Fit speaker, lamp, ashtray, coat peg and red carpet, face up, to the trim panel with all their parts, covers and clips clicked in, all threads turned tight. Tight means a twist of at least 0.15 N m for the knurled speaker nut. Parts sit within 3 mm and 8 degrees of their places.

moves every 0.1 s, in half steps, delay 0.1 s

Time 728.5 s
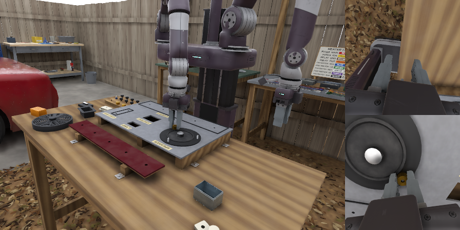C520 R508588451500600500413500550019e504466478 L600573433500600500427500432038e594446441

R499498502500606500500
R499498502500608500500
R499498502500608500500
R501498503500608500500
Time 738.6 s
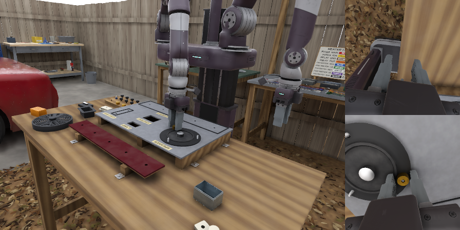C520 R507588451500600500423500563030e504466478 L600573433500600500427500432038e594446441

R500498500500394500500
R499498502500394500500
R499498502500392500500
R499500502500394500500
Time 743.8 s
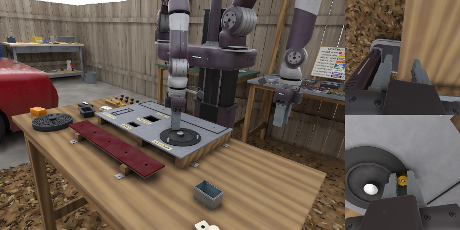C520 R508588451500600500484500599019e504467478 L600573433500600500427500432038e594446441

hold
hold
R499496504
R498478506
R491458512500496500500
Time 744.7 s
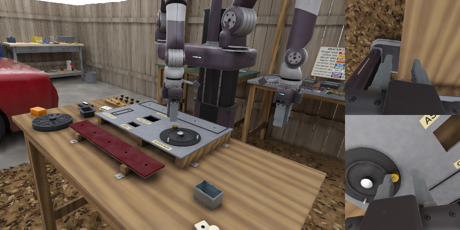C520 R501580459500600500470500595038e498456483 L600573433500600500427500432038e594446441

R443504574500462500500
R445504573502462501500
R445504573502462501500
R443504574500462500500e450502545
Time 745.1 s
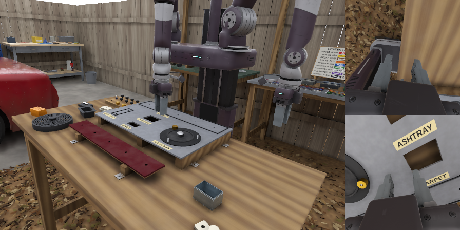C520 R489580474500600500445500583038e488454486 L600573433500600500427500432038e595446441

R443504572500462500500
R443504572502462501500e444502532
R442502572502462501500
R440506571501462503500
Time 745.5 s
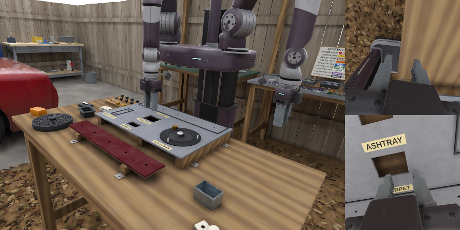C520 R479581488501600499427501568038e479454493 L600573433500600500427500432038e594446441

R442508572499462502500
R443504574500462500500
R443504574500462500500
R443506574501462503500
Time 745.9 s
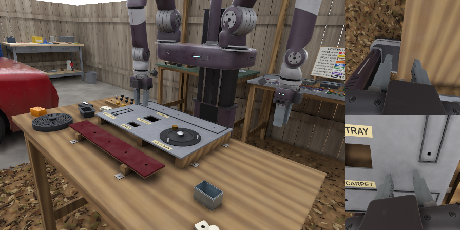C520 R465583504501600499409501542038e460456504 L600573433500600500427500432038e595446441

R443506572501462503500
R443504572501462503500
R442504572501462503500
R442506572501462503500
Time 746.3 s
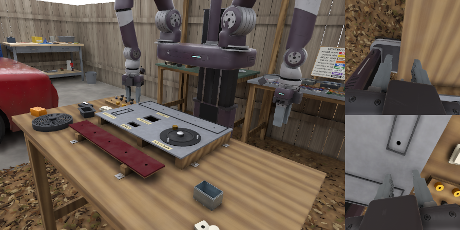C520 R453584519501600499401501515038e446457520 L600573433500600500427500432038e595446440

R443506574502462501500
R443506574502462501500
R442506572501462503500
R442506572501462503500
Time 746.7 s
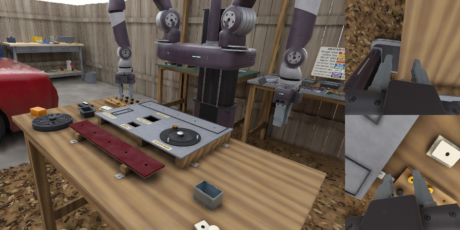C520 R441585535501600499401501487038e438458537 L600573433500600500427500432038e595446440

R445510569502464501500
R449518564502466501500
R461528545501476503500
R478534523499488502500
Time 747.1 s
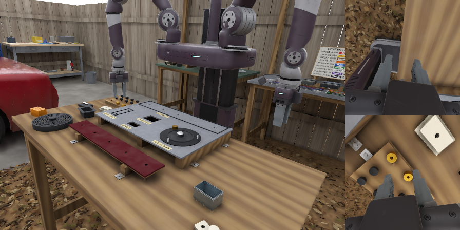C520 R430588548500600500407500462038e434462550 L600573433500600500427500432038e595446440

R491524507500496500500
R497508501502498501500
hold
hold
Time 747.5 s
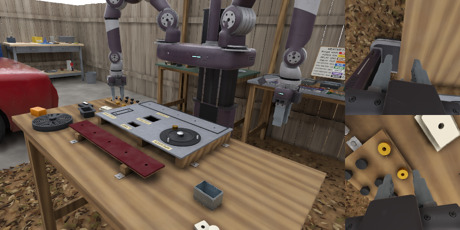C520 R428592550500600500409500459038e433465550 L600573433500600500427500432038e595446440

hold
R499508502
R500516500
R502520501
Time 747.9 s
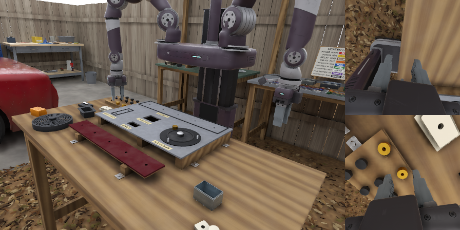C520 R428593550500600500409500459038e433466550 L600573433500600500427500432038e595446440

R502518501
R500514500
R500508500
R500504500
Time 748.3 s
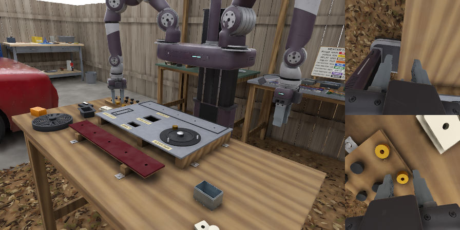C520 R429597550500600500409500459038e432470550 L600573433500600500427500432038e595446440

hold
hold
hold
R502498501500500500462
hold
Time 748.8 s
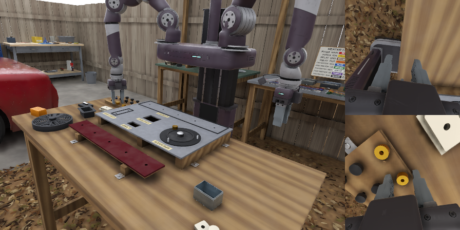C520 R428597550500600500409500459038e432470550 L600573433500600500427500432038e595446440

hold
hold
R500486500
R500462500
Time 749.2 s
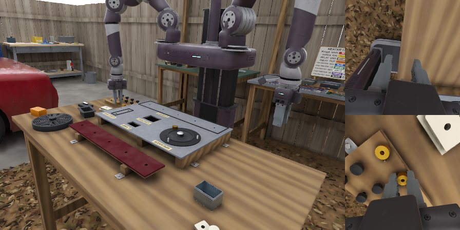C520 R429597550500600500409500459019e432469550 L600573433500600500427500432038e595446440

R511444483500492500500
R528440455498480499500
R542450431499470497500
R549472418501464498500
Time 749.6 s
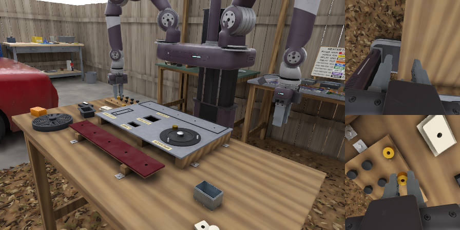C520 R432586544499600500413499451019e437458542 L600573434500600500427500432038e595446440

R556488413500460500500
R556496413498460499500
R555498410498460499500
R555498410498460499500
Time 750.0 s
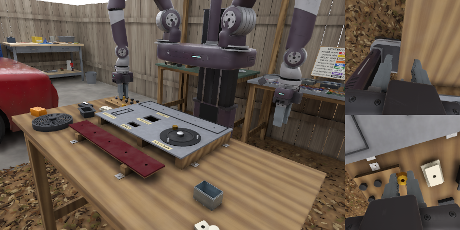C520 R443583525499600501430500428019e445456523 L600573433500600500427500432038e595446440

R554498412499460497500
R554496412497460497500
R554496412498460499500
R554498412498460499500
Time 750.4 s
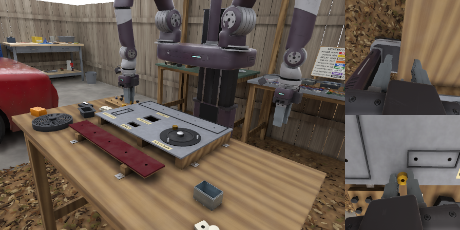C520 R455583506500600500454500411019e458455506 L600573433500600500427500432038e595446440

R554498414499460497500
R552496411499460497500
R552496413498460499500
R552498413498460499500
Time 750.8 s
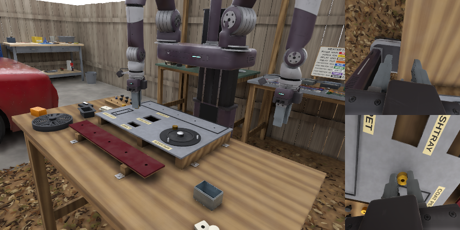C520 R466582487500600501481501402019e471455495 L600573433500600500427500432038e595446440

R547500426498464499500
R533500449498476499500
R523498464498484499500
R519498469500486500500
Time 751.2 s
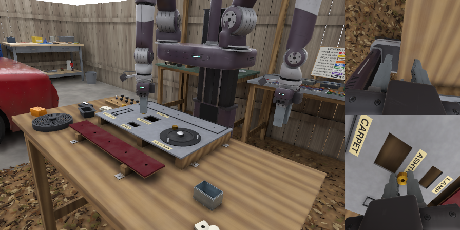C520 R475582473500600500502500400019e479456488 L600573433500600500427500432038e594446441

R518498471500486500500
R519498469500486500500
R524498462498482499500
R529498453500478500500
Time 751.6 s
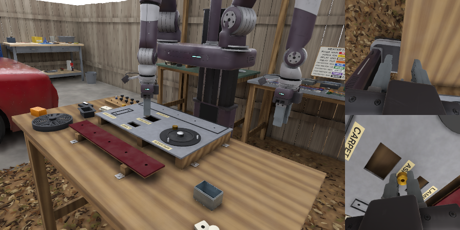C520 R479581466500600500513500401019e483457485 L600573433500600500427500432038e595446441

R534496447500476500500
R538496436499470497500
R546496421499464497500
R552496413498462499500
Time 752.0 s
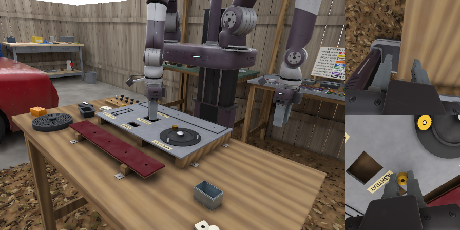C520 R487581453500600501533500406019e490461481 L600573433500600500427500432038e594446441

R552496411498462499500
R551496415498462499500
R548498418498464499500
R539506434498470499500
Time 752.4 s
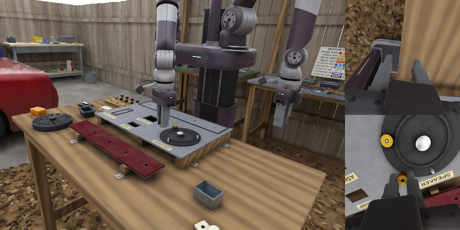C520 R498581435500600501558501418019e497468475 L600573433500600500427500432038e594446441

R527514455498478499500
R513514477498488499500
hold
hold
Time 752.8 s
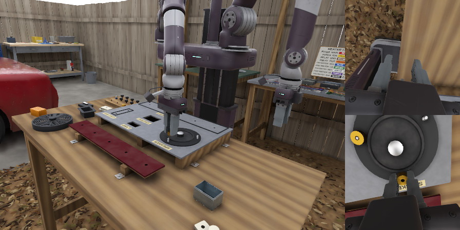C520 R504583426500600501569500427019e500474473 L600573433500600500427500432038e594446441

hold
R491502496
R485506490
R488510493
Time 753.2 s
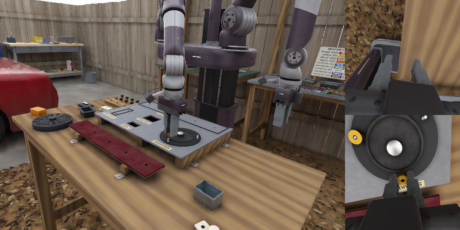C520 R502584425500600500569500427019e499476472 L600573433500600500427500432038e594446441

R494512498
R499508502
hold
hold
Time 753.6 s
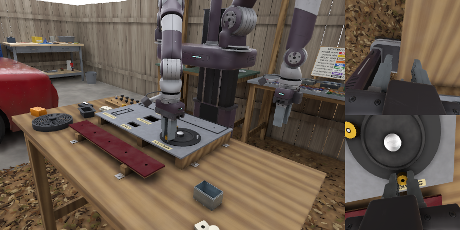C520 R501586424500600500568500427019e498478472 L600573433500600500427500432038e594446441

hold
R499506502
R499512502500508500500
R499508502500544500500
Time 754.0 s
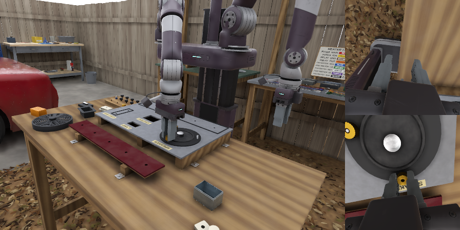C520 R501587424500600500567500426019e498479472 L600573433500600500427500432038e594446441

R500504504500582500500
R500504504500602500500
R500502504500606500500
R500502504500608500500
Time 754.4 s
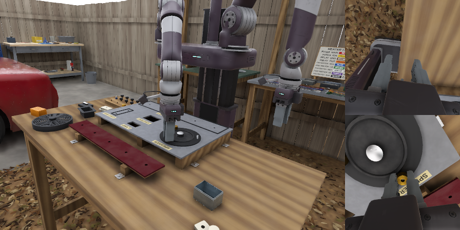C520 R501587424500600500507500400019e498479472 L600573433500600500427500432038e594446441

R501502503500608500500
R501502503500606500500
R501502503499608502500
R501502503499608502500
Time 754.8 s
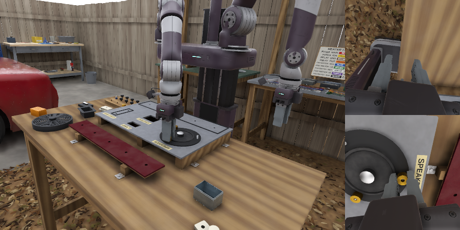C520 R501587424500600500435500424019e499479472 L600573433500600500427500432038e594446441

R499502502500608500500
R499502502498608499500
R499502502498608499500
R499502502500608500500
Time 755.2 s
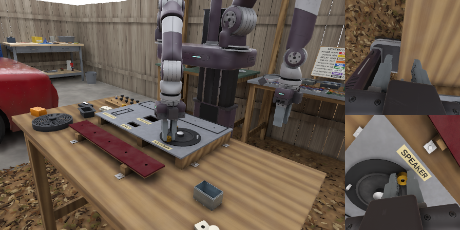C520 R501587424500600500400500492019e499479472 L600573433500600500427500432038e594446441

R499502502500608500500
R499502502498608499500
R499502502500608500500
R499502502499608502500
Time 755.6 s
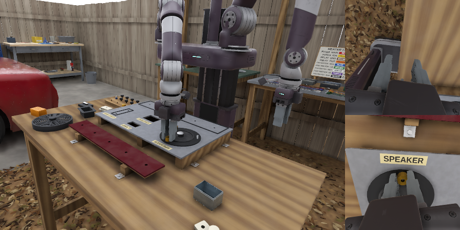C520 R501587424500600500424500565019e499479472 L600573433500600500427500432038e594446441

R499502504499608502500
R499500504500608500500
R499500504500608500500
R499500504499608502500
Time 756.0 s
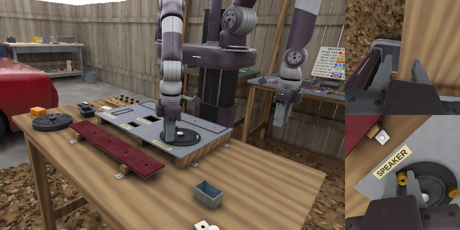C520 R501587424500600501491499600019e499479472 L600573433500600500427500432038e594446441

R499500504499606502500
R499500504499606502500
R499500504500606500500
R499500504500606500500
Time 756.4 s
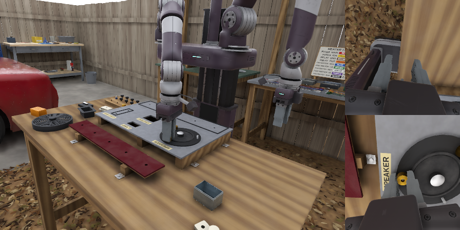C520 R501587424500600501564499577019e498479472 L600573433500600500427500432038e594446441

R499500504499598502500
R499500504499562502500
R499500504499524502500
hold
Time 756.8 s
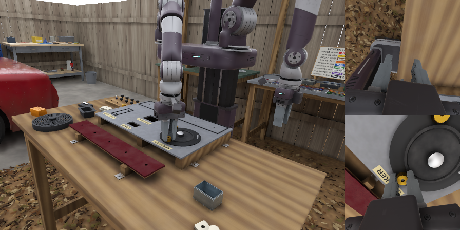C520 R501587424500600500592500539019e498479472 L600573433500600500427500432038e594446441

hold
R499500504500500500511
hold
hold
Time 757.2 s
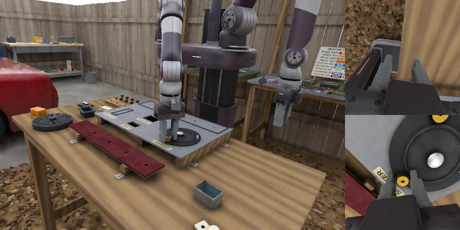C520 R501588424500600501592499538030e498480472 L600573433500600500427500432038e594446441

hold
R502498501500492500500
R501498503500456500500
R499498502500416500500
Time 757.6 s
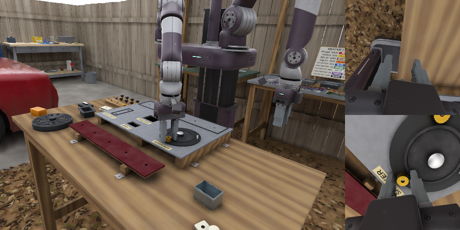C520 R501588424500600501590499543030e498480472 L600573433500600500427500432038e594446441

R499498502500396500500
R499498502500392500500
R501498503500392500500
R501498503500394500500
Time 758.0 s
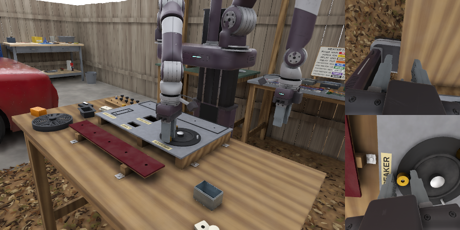C520 R501588424499600500528500596030e499480472 L600573433500600500427500432038e594446441

R499498504501392498500
R499498504501394498500
R499498502500392500500
R499498502500394500500
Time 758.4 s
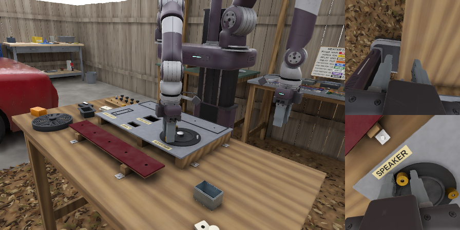C520 R501588424500600500451500587030e499479472 L600573433500600500427500432038e594446441

R499498502500394500500
R499498502500394500500
R501498503500392500500
R501498503501392498500
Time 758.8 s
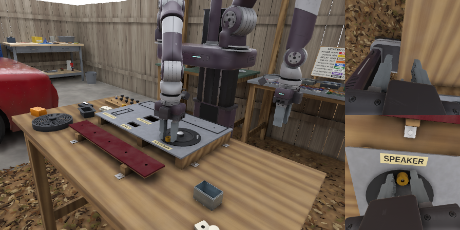C520 R501587424500600500404500528030e499479472 L600573433500600500427500432038e594446441

R499498502501392498500
R499498502500394500500
R499498502500394500500
R499498502500392500500
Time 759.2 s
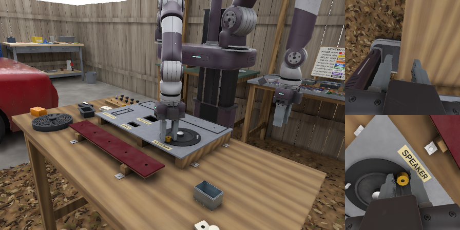C520 R501587424500600500412500452030e499479472 L600573433500600500427500432038e594446441

R499498504500392500500
R500498504500394500500
R501498503500394500500
R499498502500392500500
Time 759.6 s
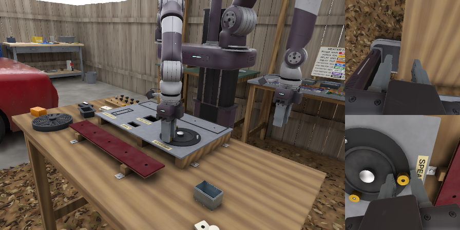C520 R501587424500600500472500404030e499479472 L600573433500600500427500432038e594446441

R499498502500392500500
R499498502500394500500
R499498502500394500500
R499498502500392500500
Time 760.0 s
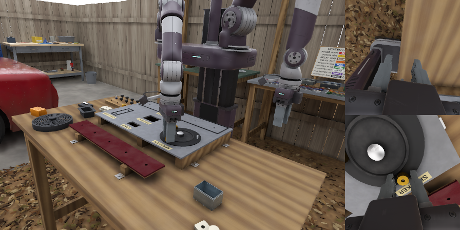C520 R501587424500600500540500408030e499479472 L600573433500600500427500432038e594446441

R501498503500392500500
R501498503501400498500
R499498502501436498500
R499498504498476499500
